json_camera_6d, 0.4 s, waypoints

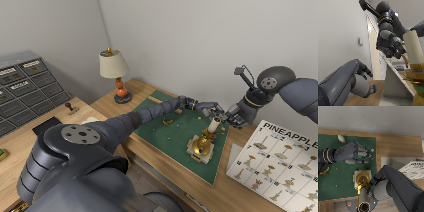R 256 71 465, -64 64 43, 71 26 66, 0, tips 15 36 124, 16 52 126, 6 44 72, -10 41 64, -21 39 58. L 311 71 567, 59 79 -15, -66 58 49, 13, tips 15 -27 125, 15 -66 125, 6 -43 74, -10 -40 66, -22 -39 59. Base. Camera 612, 0 -70 -71
{"right": {"position": [0.256, 0.071, 0.465], "rotation": [-0.308, -0.726, 0.615, 0.705, 0.260, 0.660], "gripper": 0.000, "thumb": [0.015, 0.036, 0.124], "index": [0.016, 0.052, 0.126], "middle": [0.006, 0.044, 0.072], "ring": [-0.010, 0.041, 0.064], "little": [-0.021, 0.039, 0.058]}, "left": {"position": [0.311, 0.071, 0.567], "rotation": [-0.471, 0.189, -0.862, -0.656, 0.579, 0.485], "gripper": 0.013, "thumb": [0.015, -0.027, 0.125], "index": [0.015, -0.066, 0.125], "middle": [0.006, -0.043, 0.074], "ring": [-0.010, -0.040, 0.066], "little": [-0.022, -0.039, 0.059]}, "base": [0.000, 0.000, 0.000]}

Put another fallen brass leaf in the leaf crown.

{"right": {"position": [0.256, 0.072, 0.464], "rotation": [-0.311, -0.721, 0.619, 0.705, 0.262, 0.659], "gripper": 0.000, "thumb": [0.015, 0.038, 0.124], "index": [0.017, 0.050, 0.125], "middle": [0.006, 0.044, 0.072], "ring": [-0.010, 0.041, 0.064], "little": [-0.021, 0.039, 0.058]}, "left": {"position": [0.311, 0.071, 0.567], "rotation": [-0.471, 0.189, -0.862, -0.656, 0.579, 0.485], "gripper": 0.013, "thumb": [0.015, -0.027, 0.125], "index": [0.015, -0.066, 0.125], "middle": [0.006, -0.043, 0.073], "ring": [-0.010, -0.040, 0.066], "little": [-0.021, -0.039, 0.059]}, "base": [0.000, 0.000, 0.000]}
